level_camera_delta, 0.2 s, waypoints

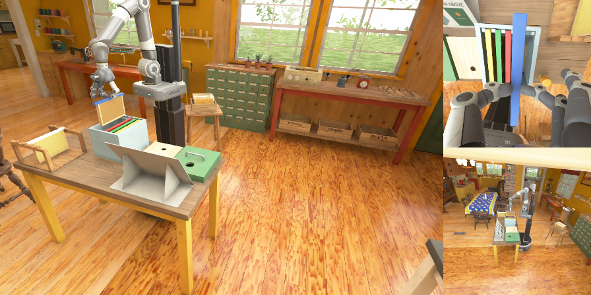R -672 471 1407, 0 100 0, -94 0 34, 12, tips 0 -20 158, 30 95 176, 0 15 161, -30 100 175. Base. Camera 844, 2 49 87, 100 -4 0

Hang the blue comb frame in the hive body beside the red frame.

R500521500500500500488t500509495i500500500m500487492r500500500 B501500500
